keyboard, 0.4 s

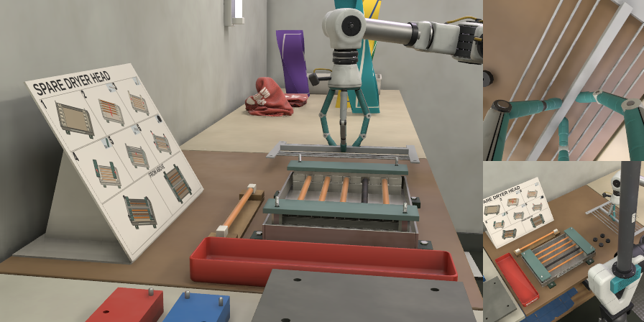R 246 300 1536, 2 100 2, 20 -3 98, 27, tips 0 -9 197, 22 13 199, -22 13 200. Camera 325, 0 21 98, 100 0 0

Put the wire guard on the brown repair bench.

> f8 w1 x15
